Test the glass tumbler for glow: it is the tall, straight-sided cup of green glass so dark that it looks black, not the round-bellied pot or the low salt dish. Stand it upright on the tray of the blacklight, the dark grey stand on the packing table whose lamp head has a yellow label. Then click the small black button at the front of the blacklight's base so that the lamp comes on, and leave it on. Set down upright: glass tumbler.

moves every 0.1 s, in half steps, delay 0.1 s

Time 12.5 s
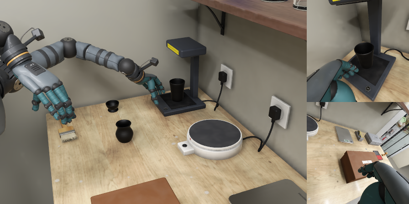C527 R431596425500600500590500457096t515488623i521606624m504606625r487607622l472604602e378558376 L499649547541591491476501403091t515506624i522400625m504400625r487399622l473401605e410593549

hold
hold
hold
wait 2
Lt509495502i500496499m500498500
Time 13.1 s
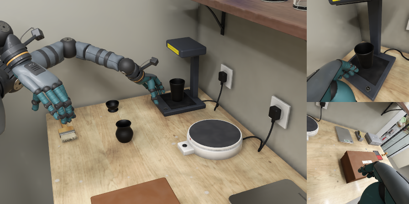C527 R431596425500600500590500457096t515488623i521606624m504606625r487607622l472604602e378558376 L499649547541591490476500403091t515506624i522400625m504400625r487399622l473401605e410593549

Lt539472499i501488495m500490499r500495499l499498499
Lt557443484i503470484m500471495r498481494l497493496
Lt545422463i505463475m500459485r497473489l493487491
Lt505420453m500462480r496466480l490482486
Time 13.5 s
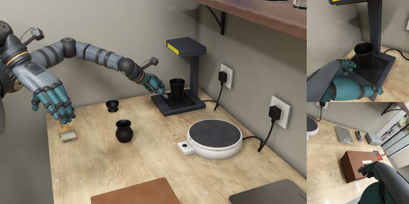C527 R431596425500600500590500457096t515488623i521606624m504606625r487607622l472604602e378558376 L499649547541591490476500403074t567466617i524377615m504378623r486386618l471398604e410593549

Lt484446466m500482488r497476483l491482484
Lt486476484m500492493r498488490
Lt491494497i498505505m500501500r499498498l497495494
Lt496508507i492529522m500525514r500513510l499500500
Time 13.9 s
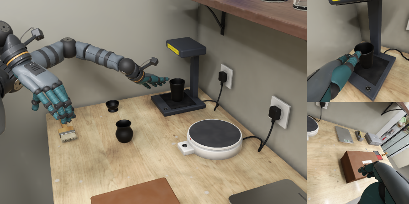C527 R431596425500600500590500457096t515488623i521606624m504606625r487607622l472604602e378558376 L499649547541591490476500403031t562400576i527358599m504350606r483358600l462381590e410593549

Lt490523512i490561529m500578513r503557520l503528514
Lt481536510i493574519m502597475r506592493l511566504
Lt469543498i498559504m502570456r506579458l515573474
Lt473534493m502526463r508539449l510546457
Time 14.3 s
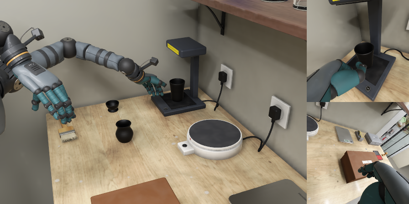C527 R431596425500600500590500457096t515488623i521606624m504606625r487607622l472604602e378558376 L499649547541591490476500403000t544427588i516428629m505446603r484440609l470434602e410593549

Lt484519494r502509474l506513470
Lt493508497i500504499r500501493l503500487
Lt497504499i500503499m500501498r500500496l501499495
L505508503t498502499i500499500m500501498e515486490
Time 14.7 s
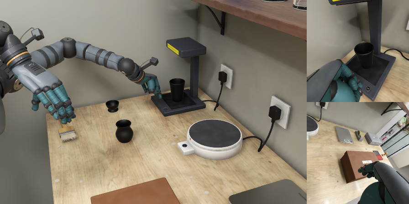C527 R431596425500600500590500457096t515488623i521606624m504606625r487607622l472604602e378558376 L499649547541591490476500403000t523454581i517448626m506457579r490460569l477461562e410593549

L515524508m500501498
L522538509i500503499m500500498
L519544507
L511540504
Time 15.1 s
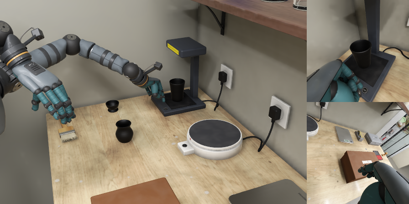C527 R431596425500600500590500457096t515488623i521606624m504606625r487607622l472604602e378558376 L503656549541591490476500403000t521455580i517449625m506457576r490459566l478461560e415589545

L502528502i500501500m500499498
L496518501i500501500
L494514499
L496508499i500502500
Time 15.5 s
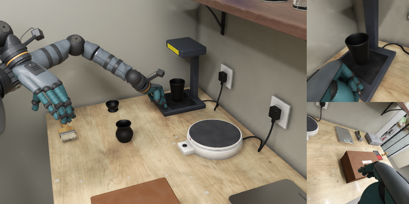C527 R431596425500600500590500457096t515488623i521606624m504606625r487607622l472604602e378558376 L505662549541591490476500403000t521455580i517452624m506456574r490459566l478461560e419589541

L496504499i500499500
Li500501500
Li500499501
hold
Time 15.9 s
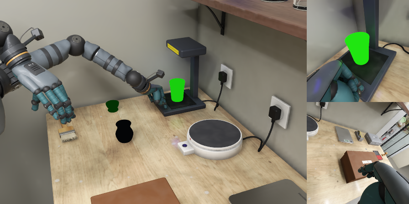C527 R431596425500600500590500457096t515488623i521606624m504606625r487607622l472604602e378558376 L505663549541591491476501403000t521456580i517453624m506456574r490459566l478461560e420589541

L494480499
L493450497i499498501
L483420497
L470404491i500499500
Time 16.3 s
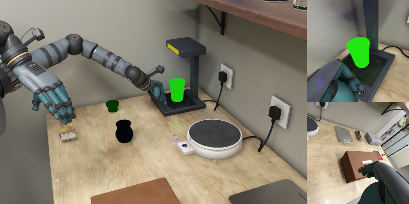C527 R431596425500600500590500457096t515488623i521606624m504606625r487607622l472604602e378558376 L504656549541591490476500403000t521456580i517452625m506456574r490459566l478461560e418588543

L464410488
L466424489
L475452494i500502500
L487480496
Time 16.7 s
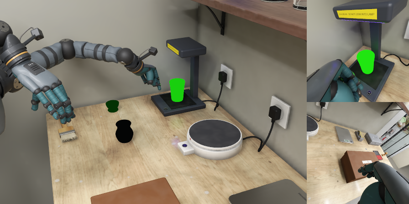C527 R431596425500600500590500457096t515488623i521606624m504606625r487607622l472604602e378558376 L498638547541591490476500403000t521456580i517452624m506456574r490459566l478461560e409595550

Li500501500
Li500499500
hold
hold
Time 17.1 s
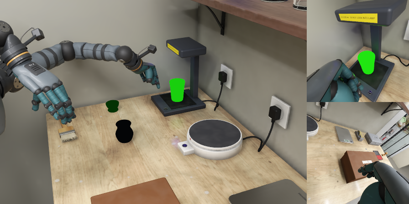C527 R431596425500600500590500457096t515488623i521606624m504606625r487607622l472604602e378558376 L498637547541591490476500403000t521456580i517454624m506456574r490459566l478461560e408597550

hold
hold
hold
Li500498501
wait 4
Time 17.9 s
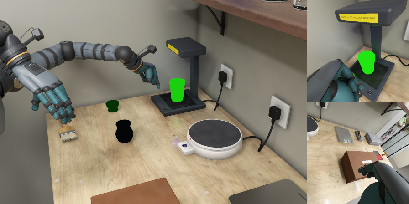C527 R431596425500600500590500457096t515488623i521606624m504606625r487607622l472604602e378558376 L498637547541591490476500403000t521456580i518452624m506456574r490459566l478461560e408597550

hold
hold
hold
hold
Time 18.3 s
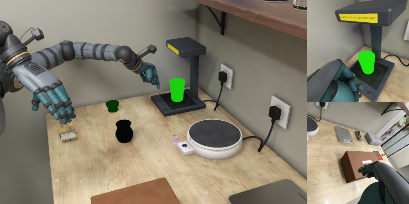C527 R431596425500600500590500457096t515488623i521606624m504606625r487607622l472604602e378558376 L498637547541591490476500403000t521456580i518452625m506456574r490459566l478461560e408597550

hold
hold
hold
hold
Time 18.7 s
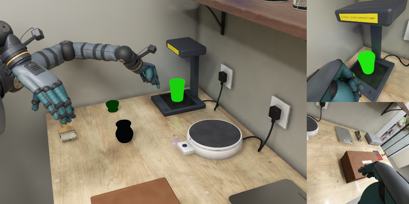C527 R431596425500600500590500457096t515488623i521606624m504606625r487607622l472604602e378558376 L498637547541591490476500403000t521456580i518452625m506456574r490459566l478461560e408597550

done
